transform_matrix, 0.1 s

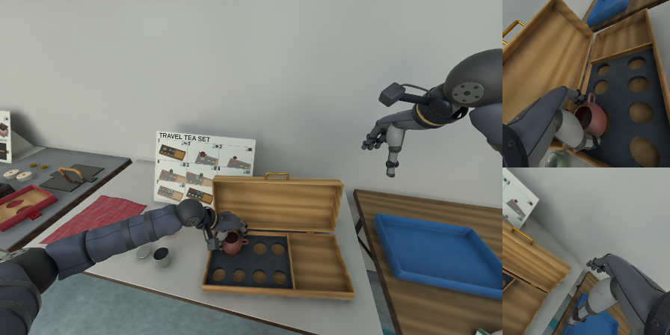R 540 -284 389, 0 0 -100, 100 0 0, 96, tips 15 -12 123, 21 106 124, 4 106 125, -13 107 122, -28 104 102. L 508 90 58, 0 0 -100, -59 81 0, 64, tips 15 -7 125, 24 -85 126, 6 -86 125, -10 -42 56, -22 -42 51. Base. Camera 138 4 638, 81 4 -59, 5 -100 0
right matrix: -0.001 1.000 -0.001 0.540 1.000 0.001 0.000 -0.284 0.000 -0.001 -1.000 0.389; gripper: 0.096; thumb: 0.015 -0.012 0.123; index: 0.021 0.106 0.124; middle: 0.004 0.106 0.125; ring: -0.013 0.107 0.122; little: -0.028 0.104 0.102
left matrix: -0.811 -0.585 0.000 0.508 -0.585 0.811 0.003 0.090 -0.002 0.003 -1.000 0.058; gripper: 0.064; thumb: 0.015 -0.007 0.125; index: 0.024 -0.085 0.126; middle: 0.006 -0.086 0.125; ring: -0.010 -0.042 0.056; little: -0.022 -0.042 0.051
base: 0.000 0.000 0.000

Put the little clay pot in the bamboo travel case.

right matrix: -0.001 1.000 0.000 0.540 1.000 0.001 0.000 -0.283 0.000 0.000 -1.000 0.389
left matrix: -0.810 -0.586 0.000 0.506 -0.586 0.810 0.003 0.090 -0.002 0.003 -1.000 0.056; gripper: 0.049; thumb: 0.016 -0.024 0.123; index: 0.023 -0.076 0.125; middle: 0.006 -0.076 0.124
